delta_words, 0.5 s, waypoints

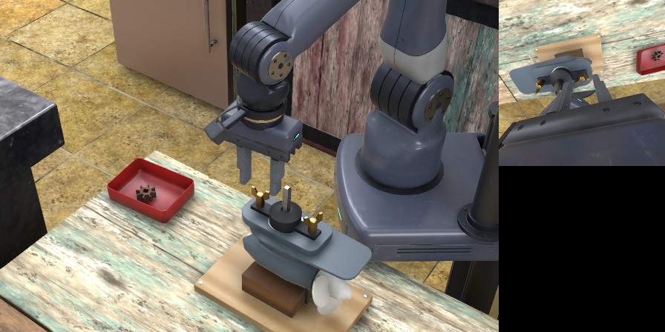R 16 751 840, 0 100 -1, -87 0 50, 41. Camera 1790, 0 65 76, 100 0 0

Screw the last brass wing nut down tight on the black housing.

R right 20 up 66 away 16 tipnear 11 tipleft 14
